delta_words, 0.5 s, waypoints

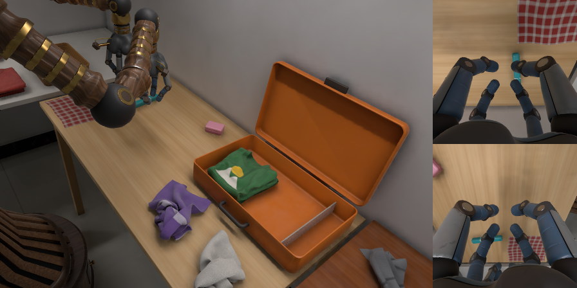R -196 652 1113, 0 100 0, -99 0 12, 40, tips 0 -30 179, 30 0 179, 0 30 179, -30 0 179. L -320 651 1270, 0 100 0, -99 0 12, 40, tips 0 30 179, 30 0 179, 0 -30 179, -30 0 179. Base. Camera 850, 5 61 79, 100 -8 0

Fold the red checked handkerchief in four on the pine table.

R left 107 down 49 away 147 open 10t500495500i505500500m500505500r495500500 L left 159 down 34 near 13 open 10t500505500i505500500m500495500r495500500 B500500500
